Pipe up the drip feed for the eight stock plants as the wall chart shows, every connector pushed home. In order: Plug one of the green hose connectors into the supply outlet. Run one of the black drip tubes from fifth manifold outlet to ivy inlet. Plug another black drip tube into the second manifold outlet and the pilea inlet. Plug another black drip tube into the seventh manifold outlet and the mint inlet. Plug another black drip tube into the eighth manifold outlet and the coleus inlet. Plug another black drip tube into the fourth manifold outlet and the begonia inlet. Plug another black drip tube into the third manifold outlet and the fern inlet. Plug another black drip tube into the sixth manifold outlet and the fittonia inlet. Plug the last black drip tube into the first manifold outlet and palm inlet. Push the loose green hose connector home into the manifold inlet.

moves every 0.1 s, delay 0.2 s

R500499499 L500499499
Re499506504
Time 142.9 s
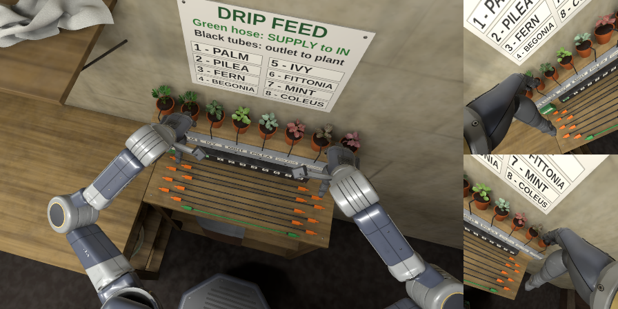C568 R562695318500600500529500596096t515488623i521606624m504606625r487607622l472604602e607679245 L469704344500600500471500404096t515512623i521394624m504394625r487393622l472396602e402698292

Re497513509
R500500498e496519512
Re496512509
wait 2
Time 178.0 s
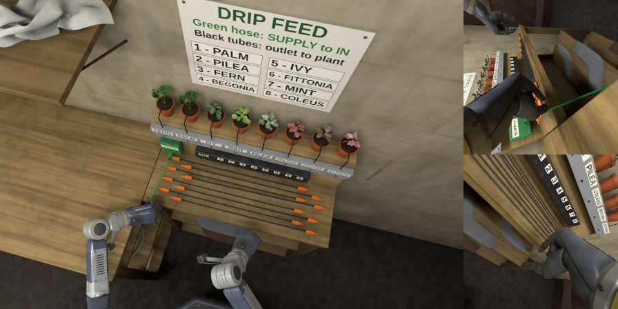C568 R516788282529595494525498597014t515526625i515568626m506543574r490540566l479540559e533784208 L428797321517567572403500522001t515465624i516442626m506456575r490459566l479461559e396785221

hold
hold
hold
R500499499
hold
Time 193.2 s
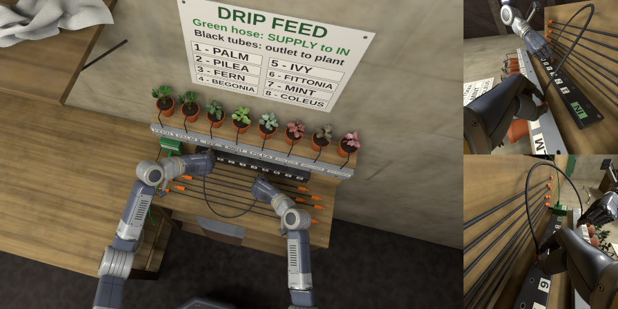C568 R530785342512558581401500514001t517535624i517557626m506545563r490543555l478542551e554765223 L482757355530558576407501536002t516465624i516441625m507455563r490457556l478458551e412757266

R502499503 Lt500484495i503516494
L500500502
hold
Lt500484494
hold
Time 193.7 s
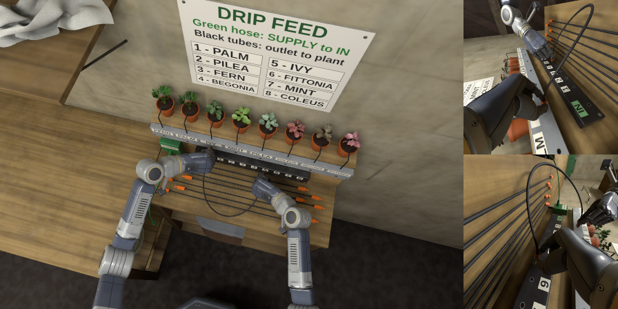C568 R531784342512558581401500514001t517535624i517557626m506545563r490543555l478542551e554765224 L482757356530558576407501536001t516464624i517442625m507455563r490457556l478458551e413756266

hold
hold
hold
Rt502521492i503479491r500500501 Lt500480492i502521491
R502499501t503533484i506468483m500500501l500500501 Lt502469485i505532483m500500501
R503499502t504538479i507462477 L500499503t504463480i508537478
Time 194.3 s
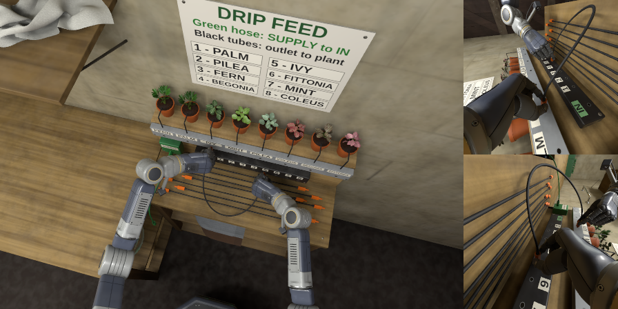C568 R531784342512558581401500514001t517535624i517557626m506545563r490543555l478542551e554765224 L482757356530558576407501536001t516464624i517442625m507455563r490457556l478458551e413756266

R503498504t504539478i507461476 L500499505m499500500
R504498505t505538479m500500499l501500499 L500499506t504463480m500500499
R505499506501500500500r500500499 L500500507i508538477
R505499507 L501500508
R506499508 L501500509
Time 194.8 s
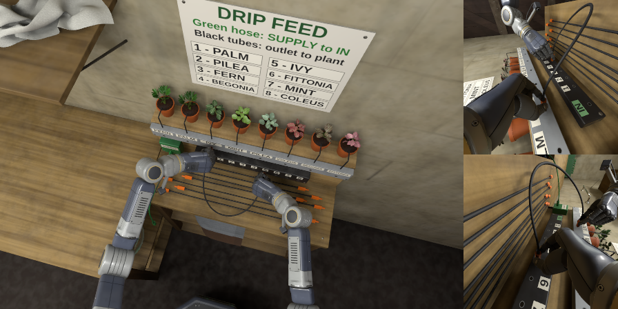C568 R531784343511558581401500514000t518537623i516557626m506545563r490543556l478542551e554764225 L482756356530558576407501537000t517462623i516442625m506455563r490457556l478458551e413755267

R506499509 L501500510
R506500509 L501501510
R505500508t502536480
L500501507
hold
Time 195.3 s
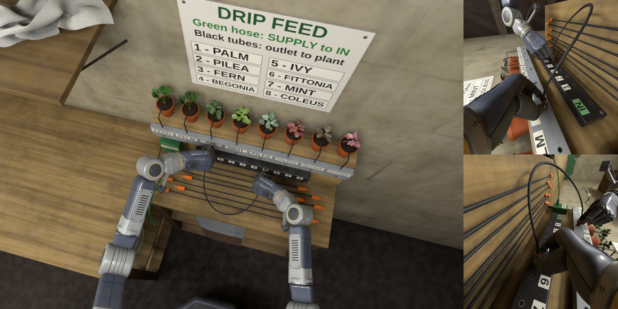C568 R532784345511558581401500513000t519537623i516558626m506545563r490543556l478542551e554762227 L482756358531558575407501537000t518462623i516442625m507455563r490457556l478458551e414754268

hold
Rt501536480i508459475
hold
R503500504 L500500505
R501500501 L500500501
R500499499 L500500499
R499499497 L499500497
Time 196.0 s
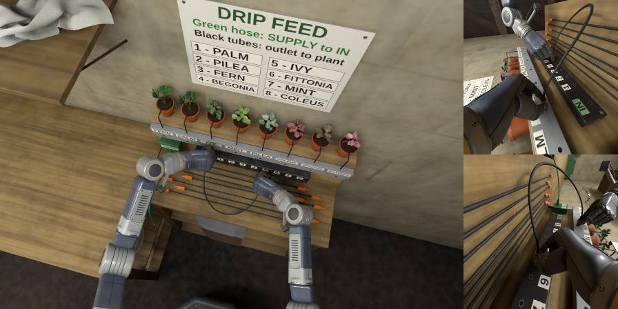C568 R532784344511558581401500513000t518537623i516558626m506545563r490543556l478542551e553763227 L482756358531558576407501537000t518462623i516442625m507455563r490457556l478458551e414754268

R500499496 L499499496
R500499497 Lt504464481i507536479l500500499
Lt503471486i506530485m500500499r500500499
Lt502479491i504523490m500499498r500499498l500499499
L499499498m500499499r500499499
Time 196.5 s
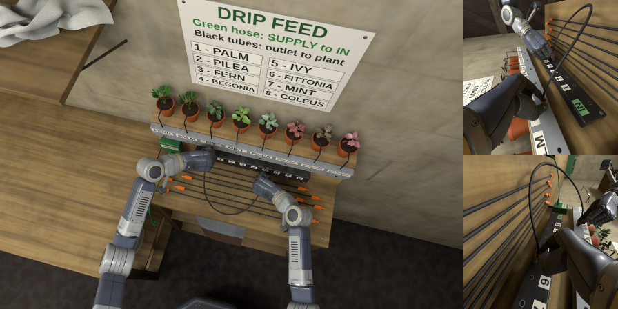C568 R532784344511557581401500514000t517537623i516558626m506545563r490543556l478542551e554764225 L482757357530557576407501536000t516463624i516442625m507455563r490457556l478458551e413756267

R501499501 L500499501t503473487i506528486
R502499504t502531484i507463479 L501499505t503475489i505526488m500500501
Rt500514495i502483494 Lt501489496i502511496
R500499501t500499500i500501500 L500499501t499501500i500499500m500500499
R500499500t500498500i500502500 L500499500t499502500i500498500m500500499
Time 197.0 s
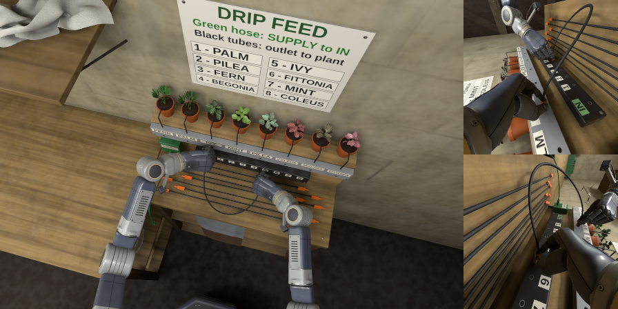C568 R532784344511557581401500514000t517537623i516558626m506545562r490543556l478542551e554763226 L482756358530558576407500537000t517463624i516441625m507454562r490456555l478457550e414755267

R500499499t500498500i500503500 L500499499t499503500i499497500
R499495497t500497500i500503500 L499495496t500504500i500497500
R499490494t499494500i499506499m500499504r500499504l500499503 L498491493t499505500i499496500m500500502r500500503l500500502
R498486488i499504499 L497487488i500498500m500502507r500501504l500501504e493499500
R496486483t498501501i500496500m500499511r500498510l501497508 L496486484t499499501i500503500m499502513r500504510l501504509
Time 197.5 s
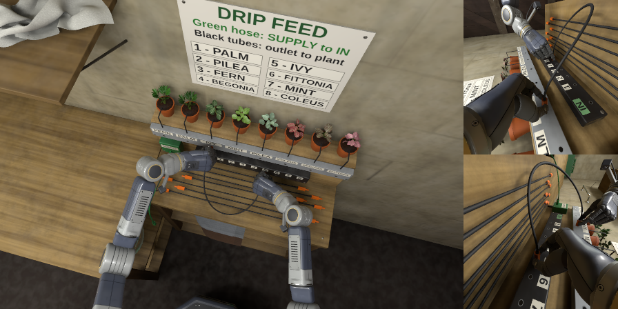C568 R532783344512557581401500514006t517533624i516562626m506545563r490543556l478542551e554764225 L482755357530557576407501536007t516467624i515437626m507454561r490456555l478457550e414755267

R496486478i500495500 L493488479t499496501i500505500
R498486474t499504501i501494500r500499505 L492491475i500505500r500502506
R500485470t500502500i501496499e509509482 L491491472t500494498i501507498l500500501
R501483467t500507498i501492498m500500499r500500499l500501499 L489491470t500499500i500502500
R503479464t500502500i499500500m500501500r500499500l500500501 L488489469
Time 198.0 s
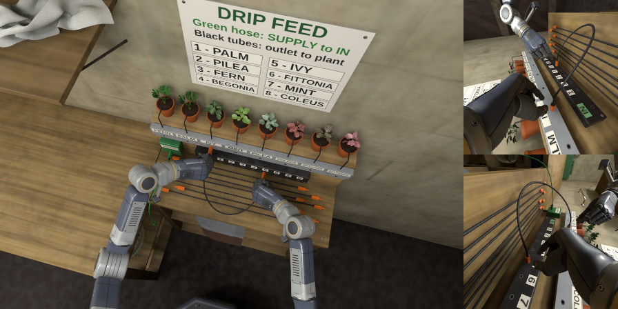C568 R530776333512557581401500514004t515533625i516559626m506543574r490541566l479539559e557768219 L479749347530557576407500536003t515466625i516440626m506456574r490460566l479461559e409758264

R504475463i499502500l500500501 L487487468
R505473462m500500501r500500501 L486487467
R505473462i500502500 L486487467
R506480464 L484495469
R508490466499501500500 L481505473499499500500
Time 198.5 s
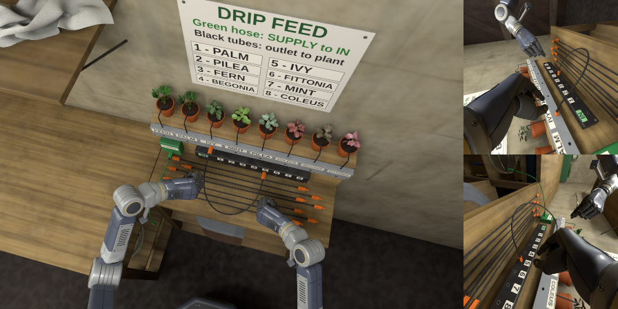C568 R533762311512557581401500514001t515535625i516558625m506544575r490540566l479539560e561773206 L471742327530557576407500536002t515466625i516441626m506456574r490460566l478461559e402765257

R509502470498502500500 L477518478499498500500e489518475
R510511473498503500500 L474528481498497501500
R511516474498503500500 L472534483498496501500
R511519474498503500500 L472536483498496501500
R511520475498503500500 L473537483498497501500
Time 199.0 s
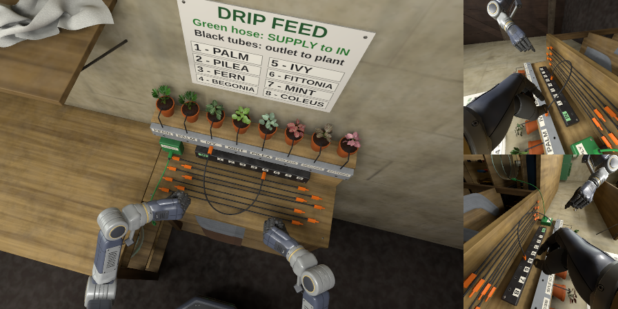C568 R538762296515558580402500518002t515535625i516559625m506544575r490540566l479539560e560778197 L459752316527559577405501532002t515466625i516441626m506456574r490460566l478461559e398774246

R511519476498504501500 L473537484498497501500
R511520482 L476536490499496501500
R511522491499502500500 L482534497499497501500
R510524505499502500500e495503494 L491532509
R509526517 L499530520499499500500
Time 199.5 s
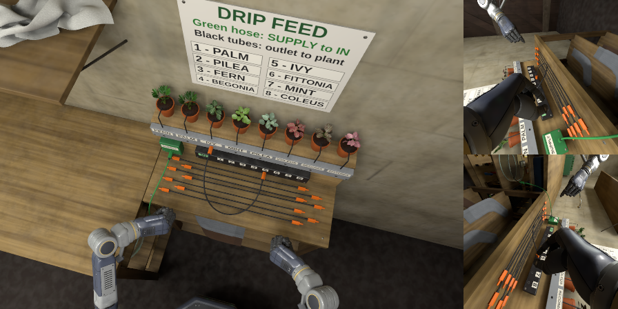C568 R545775284519561577403500524002t515535625i516559625m506544575r490540566l479539560e547787182 L444774309521561577403500526002t515466625i516441626m506456574r490460566l478461559e403787221

R509526525 L505528526
R508524528 L508525528
R508521527 L508521527
R507518524 L507518525
R505515521 L505515521
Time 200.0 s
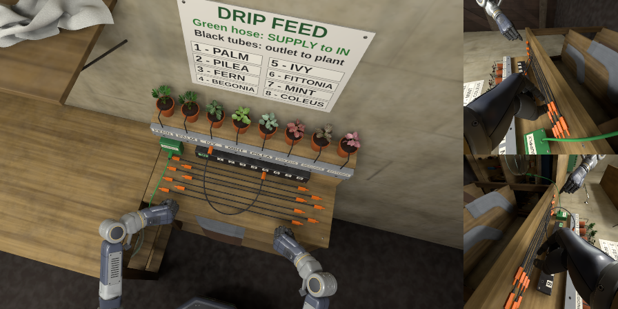C568 R550789297519561576403500525002t515535625i516559625m506544575r490540566l479539560e551785186 L447789323520562576403501525002t515466625i516441626m506456574r490460566l478461559e403786225

R504513517 L504512516
R504510513 L504510512
R503509509 L503509509
R501506505500500500500 L501505505
hold
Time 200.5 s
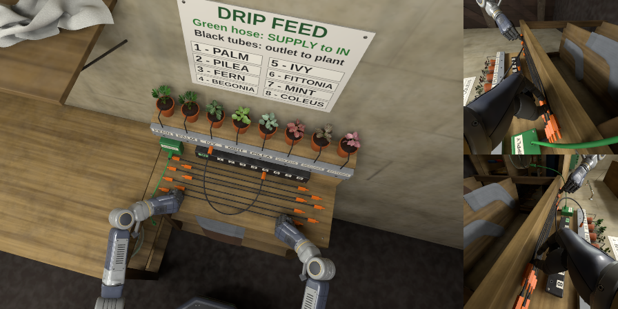C568 R552796306520561577403500525002t515535625i516559625m506544575r490540566l479539560e553783191 L449796332520562576403501525002t515466625i516441626m506456574r490460566l478461559e403785230

L500501500
Lt501500500
hold
R499500497 L499500497i500499500
R498500492t501499499 L498501493t502500500
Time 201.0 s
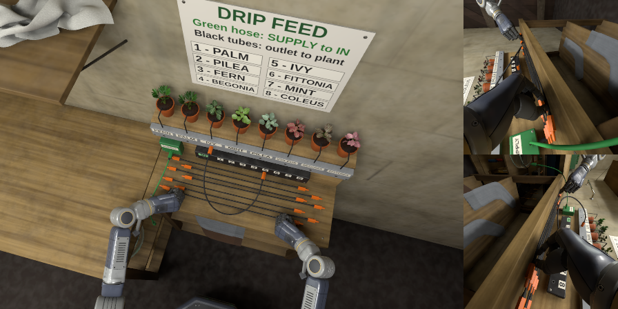C568 R552797307520561577403500525001t515535625i516559625m506544575r490540566l479539560e554783192 L449797333520561576403501525002t514465625i516441626m506456574r490460566l478461559e403784231

R496500487 L497501489
R495499483 L496501485t502500500
R495500482 L496501483
R496500484 L496501484
R497498488500501500500t502499501 L497499488t502500500i500500499
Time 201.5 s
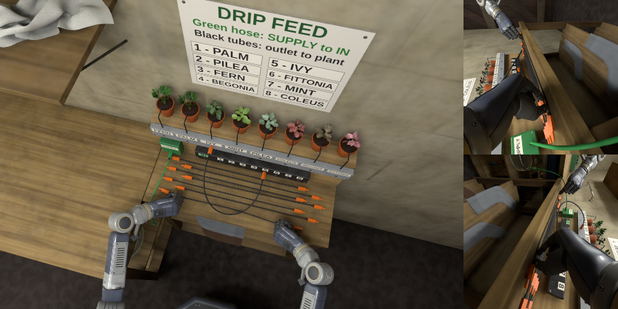C568 R550797300520561577403500525002t514535623i516559625m506544575r490540566l479539560e549786187 L447797327520561577403501525001t514465624i516441626m506456574r490460566l478461559e404787225

R498493493500502500500 L498494493499498500500t503501500
R499489496500505500500 L499490495500494500500
R499488495500511500500t500501500 L499488495500490500500
R499489494500515500500t499501500 L499489494500486500500t499500500i500500501
R500492495501517500500 L498492496501483500500
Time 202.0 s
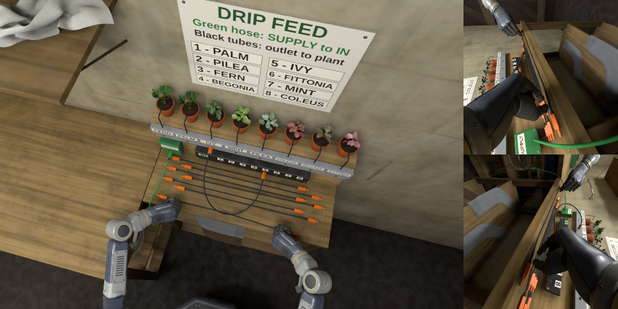C568 R550794297524561575405500531003t516534624i516559625m506544575r490540566l479539560e546787184 L446794323515561577402501519002t517465624i516441625m506456574r490460566l478461559e405788222

R502496498501518500500 L497496499501482499500t498500500
R503499499500518500500 L496499501500481499500
R504500499500518500500 L496500501500481500500
R504500499501519500500 L496500501501482500500
R504500499501519500500 L496500501501482500500
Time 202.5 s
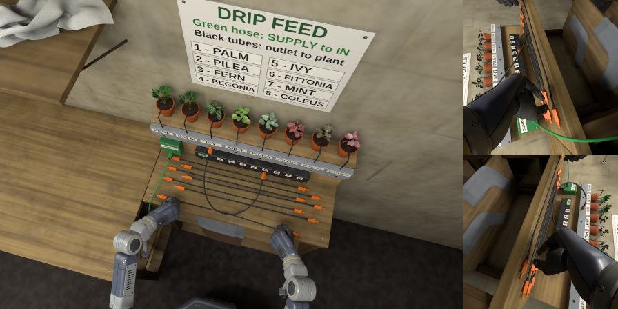C568 R552792295548561563420500560002t515535624i516559625m506544575r490540566l479539560e537790181 L444792323489562578401501485002t515466624i516441626m506456574r490460566l478461559e411790214

R504500499501519500500 L496500501500481500500
R505500500500519500500t500494500i499506500 L496500502500481500500t500506500i499493500
R505500499500518500500 L496500502501481500500
R505500498501518500500 L495500501501481500500
R505500497501519500500 L494500500500482499500
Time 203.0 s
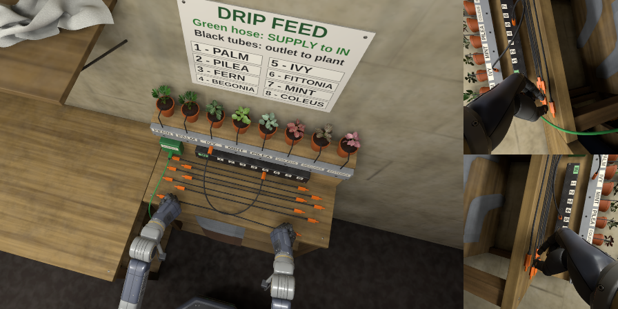C568 R555792294568561541449499586008t515531624i515563625m507544575r490540566l479539560e533791182 L440792324460561568414502449008t515470624i515437626m506456574r490460566l478461559e415791211

R505500497501519500500t500499500 L494499500500482499500
R505500497500519500500 L494500500501481500500
R505500497500519500500 L494500500501481500500
R505499497501519500500 L494499500501481500500
R505499498501519500500e510494521 L494499500500481500500e500495521
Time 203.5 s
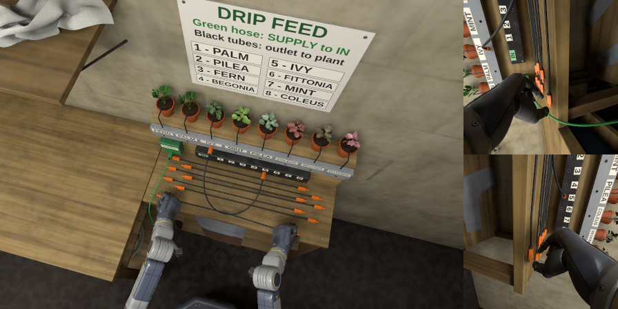C568 R559793292578561515483498599011t515529624i515565625m507544575r490540566l479539560e535790189 L436793324439561551437503422011t515471624i515435626m506456574r490460566l478461559e416790216

R505500498501518500500 L495500501500481499500e501494524
R505501499500518500500 L496501502500482499500
R504501502500519500500 L498501503500482500500
R502500503500515500500 L499500503501485500500
R500500501500507500500 L500500501501492500500
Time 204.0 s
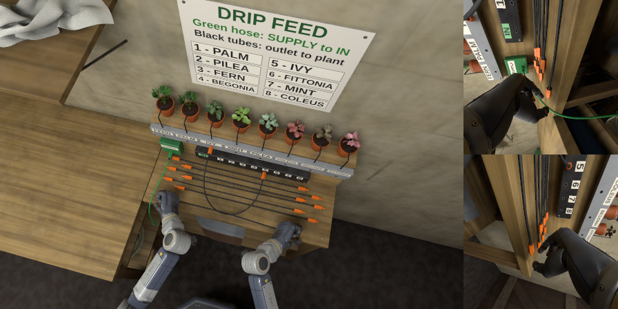C568 R561793291579561490515497599011t515529624i515565625m507544575r490540566l479539560e538787198 L433793324427562529465503406011t515471624i515435626m506456574r490460566l478461559e417788225

L500499499500498500500
hold
hold
R495502502499501501500t500501500 L505502502499500500500t500499500i500501500
R489504504498502501500 L509505505498500501500
